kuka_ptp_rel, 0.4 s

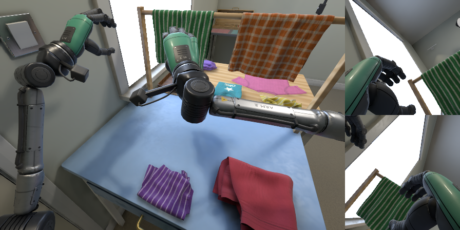R joints 89 28 -83 114 -16 -70 84, 588 60 1133, 88 19 -44, 42 16 89, 52, tips 15 13 125, 21 80 125, 4 80 125, -13 81 122, -28 83 109. L joints 34 19 8 116 48 -39 -15, 622 238 1170, 88 -31 -37, -35 11 -93, 52, tips 15 -13 124, 21 -80 125, 4 -80 125, -12 -80 121, -28 -82 110. Torso joints 222. Base. Head 6 32. Camera 155 9 1282, 76 8 -64, 10 -100 -2

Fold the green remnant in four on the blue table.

R: PTP_REL {A1 1.50, A2 -7.91, A3 0.30, A4 -11.76, A5 -11.50, A6 -4.12, A7 4.74}
R: GRIP(52.2)
L: PTP_REL {A1 3.61, A2 -0.81, A3 -3.70, A4 -6.47, A5 3.75, A6 10.61, A7 -6.78}
L: GRIP(52.0)
